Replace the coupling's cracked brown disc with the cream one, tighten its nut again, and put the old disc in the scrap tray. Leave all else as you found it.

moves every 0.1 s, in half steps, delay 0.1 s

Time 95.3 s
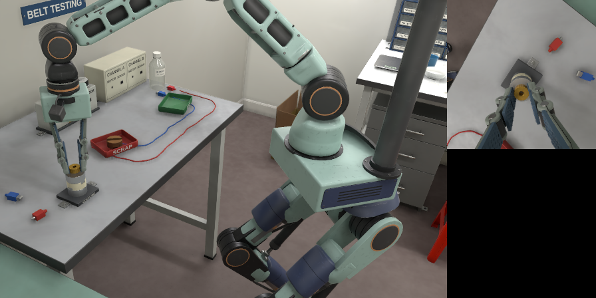C532 R424639457500600500400500491023e500539487

R500500500501604498500
R500500500500604500500
R497500501501604498500
R497500501501604498500
R497500501500604500500
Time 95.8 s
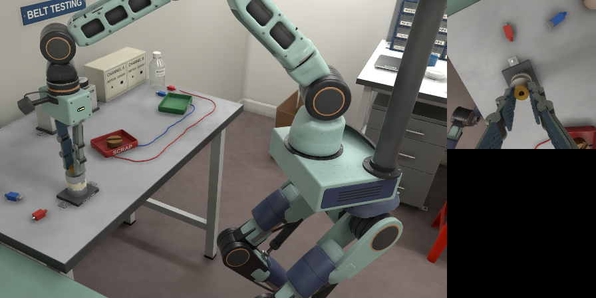C532 R424639457501600500430501571023e502538480

R497500501500604500500
R497500501500604500500
R497500501502604501500
R499500502502606501500e505498480
R499500504500604500500
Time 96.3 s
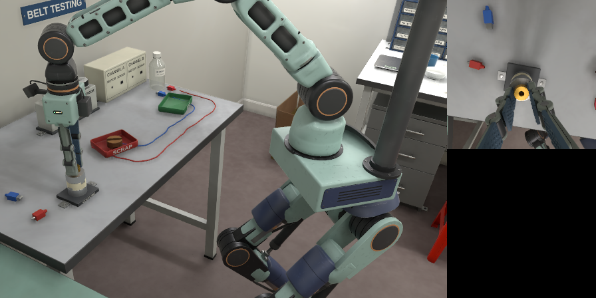C532 R424639457500600500531500595023e503537473

R499500504500604500500
R499500504502606501500
R499500504502604501500
R499500504500604500500
R499500504500606500500
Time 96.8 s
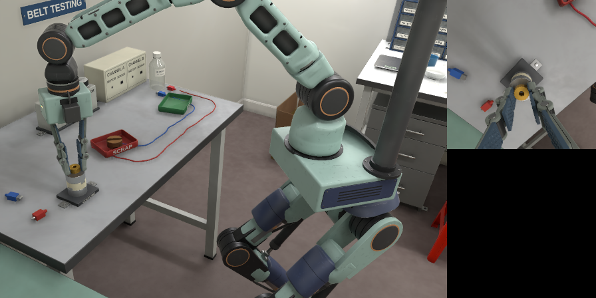C532 R424640457500600499594500535023e505537467

R499498502503604499500
R499498502503598499500
R499498502502574501500
R499498502500550500500
R499498502500538500500
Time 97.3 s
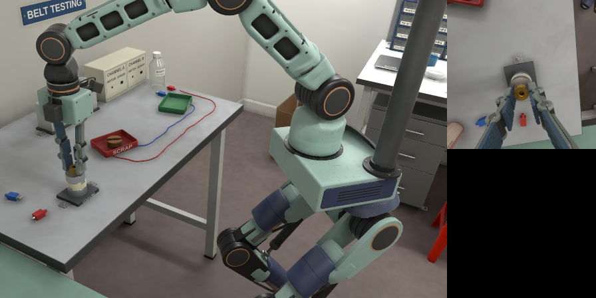C532 R424640456500600500589500454023e506538461

R499498502502534501500
R499498502502534501500
R499498502500538500500
R499498502500564500500
R499498502502586501500
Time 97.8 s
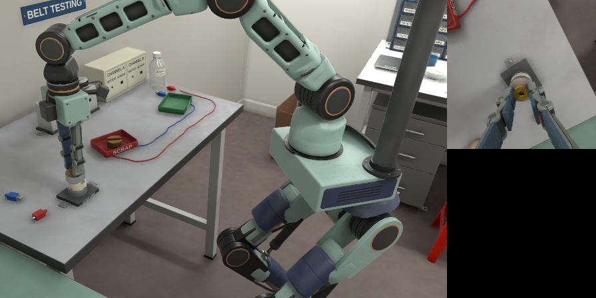C532 R424640456500600500558500419023e506539458

R499498502502582501500
R499498502500564500500
R499498502500536500500
R499498502502512501500
hold
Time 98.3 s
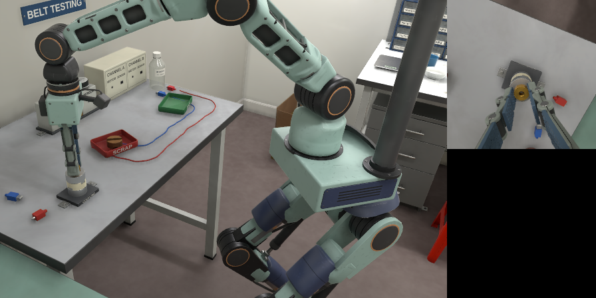C532 R424640456500600500514500401023e507540454

hold
R499498502500498500510
R499498502500494500509
R499498502502476501500
R503502499500452500500
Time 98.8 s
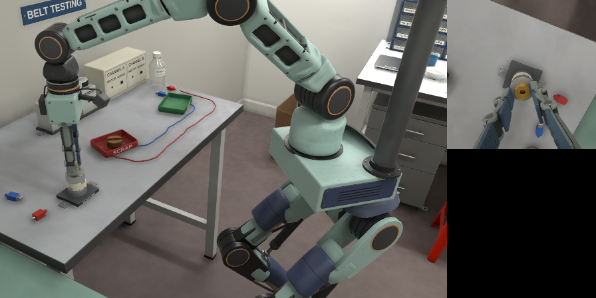C532 R424639457500600500521500402033e507540454

R503502499500426500500
R501500503500406500500
R500500500500398500500
R498500499500398500500
R498500499500396500500
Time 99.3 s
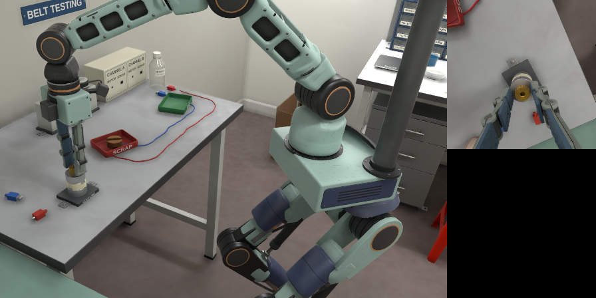C532 R424640457500600500592500461033e506538461

R500500500500396500500
R500500500500398500500
R500500500500396500500
R500500500500396500500
R500500500500396500500
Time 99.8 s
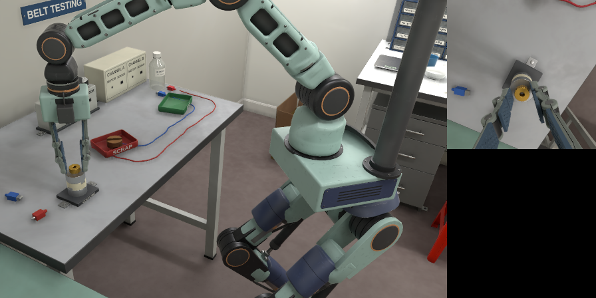C532 R424639457500600500583500556033e505537467

R500500500500398500500
R500500500500396500500
R501500498500394500500
R501500498500398500500e491502533
R500500500500396500500
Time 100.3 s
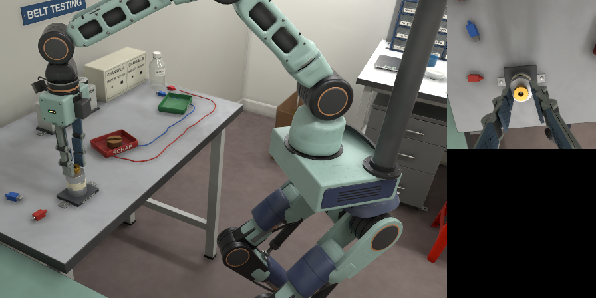C532 R424639457500600500509500600033e503537475

R499500502500398500500
R501500498500398500500
R501500498500396500500
R500500500500396500500
R500500500500398500500
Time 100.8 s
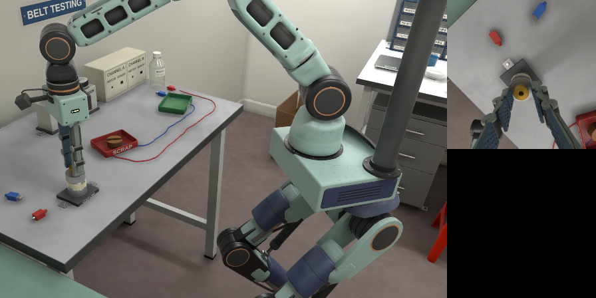C532 R424639457500600500422500562033e502538482

R500500500500396500500
R500500500500396500500
R500502500500396500500
R503500499500396500500
R502500501500398500500
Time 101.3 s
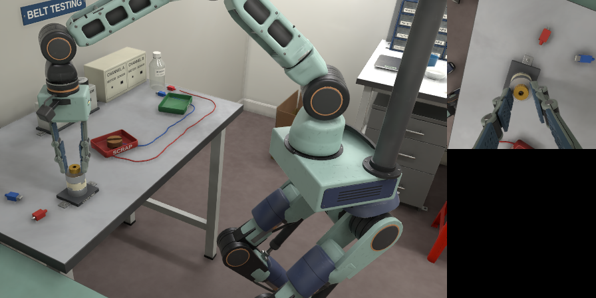C532 R424639457500600500405500469033e500540489

R502500501500396500500
R500502500498396499500
R500500500498396499500
R500500500500396500500
R500500500499400502500
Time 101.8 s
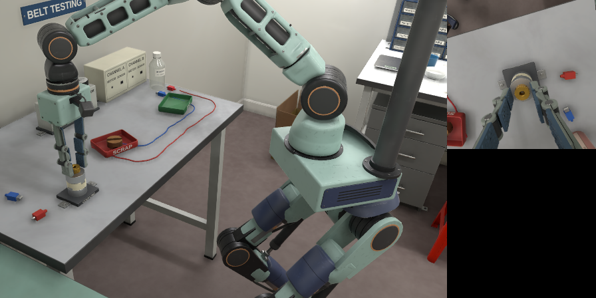C532 R424639457500600500483500402033e498543495

R500500500499410502500
R501500503500426500486
R500500500500458500500
R500500500500486500500
R499500502
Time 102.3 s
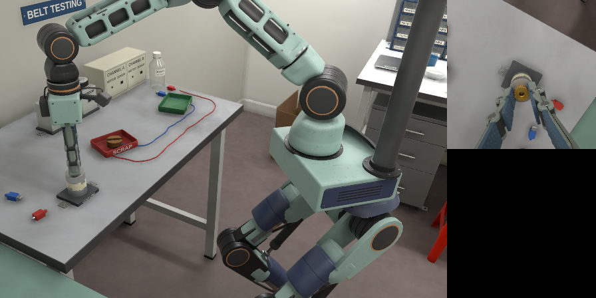C532 R424639457500600500528500404024e497545499

hold
R499500502500500500494
hold
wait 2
R499500502500528500500
R499500502500556500500
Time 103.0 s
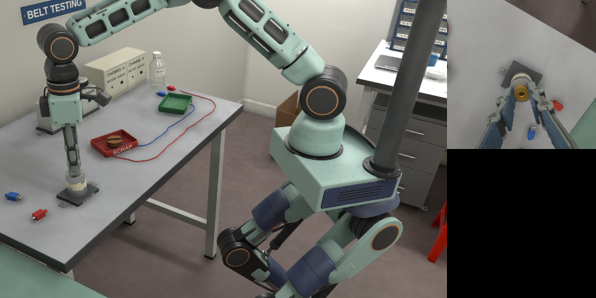C532 R424639457500600500515500401023e497545498

R499500502500580500500e504492487
R499500502501598498500
R499500502501606498500
R499500502502606501500
R499500502502606501500
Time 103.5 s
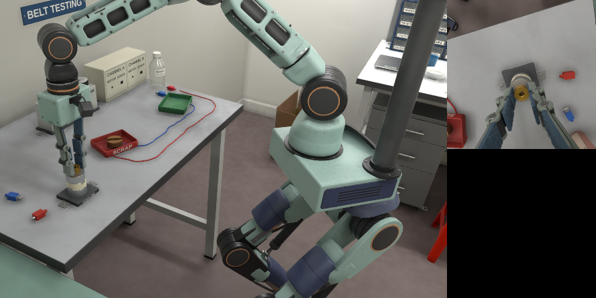C532 R424639457500600500438500422023e499542493

R499500502503606499500
R499500502501606498500
R499500502501606498500
R499500502503606499500
R499500502503606499500
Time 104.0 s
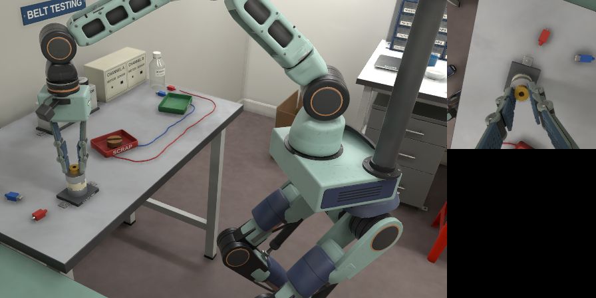C532 R424639456500600500402500519023e501539485

R499500504501604498500
R499500504501604498500
R499500504501606498500
R499500502501606498500
R499498502502606501500e505496480
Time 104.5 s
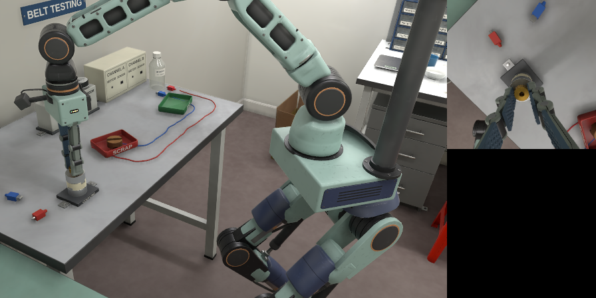C532 R424640457500600499453501588023e502538478

R501498503502606501500
R501498503500604500500
R501498503501604498500
R501498503501604498500
R501498503500604500500
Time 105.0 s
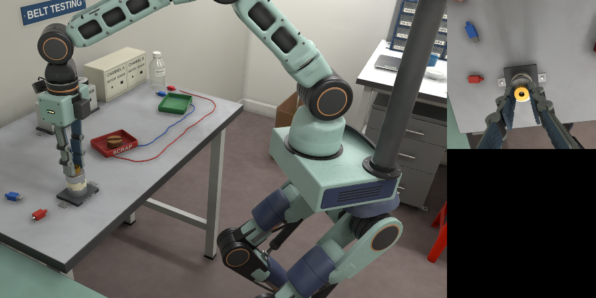C532 R424640457500600499558500582023e504537473

R501498503502606501500
R499498502500604500500
R499498502500604500500
R499498502500604500500
R500498500502602501500
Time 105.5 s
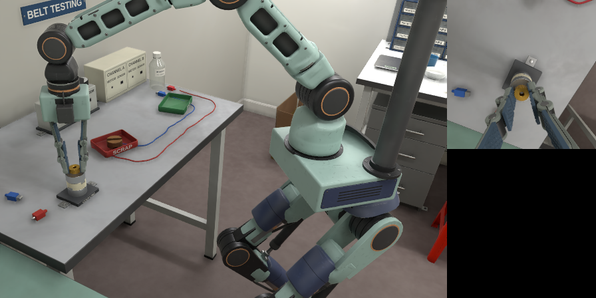C532 R424640457500600499600500496023e505537465

R500498500503604499500
R500498500500604500500
R500498500500606500500
R500498500500604500500
R498498499500602500500
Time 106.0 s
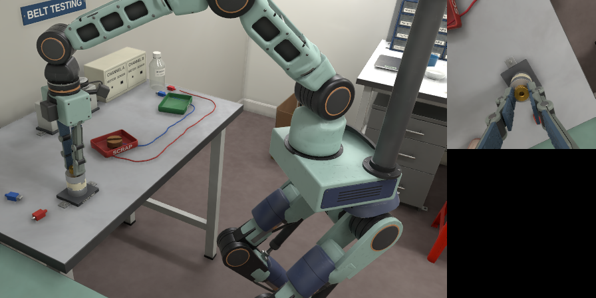C532 R425640457500600500551500414023e507539458

R497498501500584500500
R497498501500564500500
R497498501500536500500
R497496501502512501500
hold
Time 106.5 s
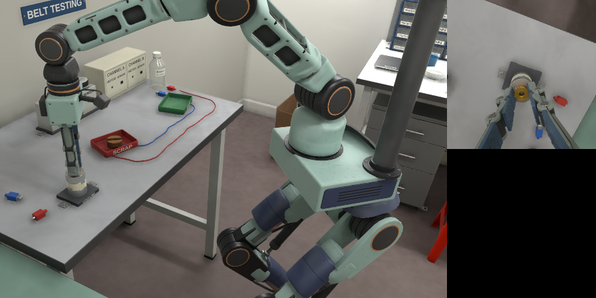C532 R425640456501600500513500401023e507541454

hold
R497498501499498502510
R497498501499494502509
R501498503500476500500
R503502499500452500500
